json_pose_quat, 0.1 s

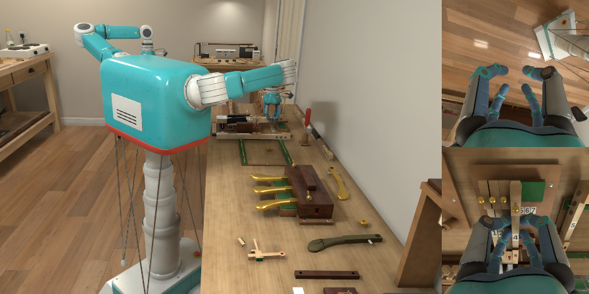R 568 -169 920, 3 -4 -100, -100 2 -3, 21, tips 0 -17 122, 18 0 123, 0 18 122, -17 0 123. L 301 442 1069, 1 0 -100, 29 -96 0, 35, tips 0 25 123, 25 0 123, 0 -24 123, -24 0 123. Base. Camera -756 -1050 1460, 67 62 -41, 68 -73 2
{"right": {"position": [0.568, -0.169, 0.920], "rotation": [0.002, 0.699, -0.714, 0.026], "gripper": 0.021, "thumb": [0.000, -0.017, 0.122], "index": [0.018, 0.000, 0.123], "middle": [0.000, 0.018, 0.122], "ring": [-0.017, 0.000, 0.123]}, "left": {"position": [0.301, 0.442, 1.069], "rotation": [0.001, -0.989, -0.148, -0.004], "gripper": 0.035, "thumb": [0.000, 0.025, 0.123], "index": [0.025, 0.000, 0.123], "middle": [0.000, -0.024, 0.123], "ring": [-0.024, 0.000, 0.123]}, "base": [0.000, 0.000, 0.000]}

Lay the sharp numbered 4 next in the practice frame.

{"right": {"position": [0.567, -0.169, 0.924], "gripper": 0.036, "thumb": [0.000, -0.025, 0.122], "index": [0.026, 0.000, 0.123], "middle": [0.000, 0.026, 0.122], "ring": [-0.025, 0.000, 0.123]}, "left": {"gripper": 0.036}}
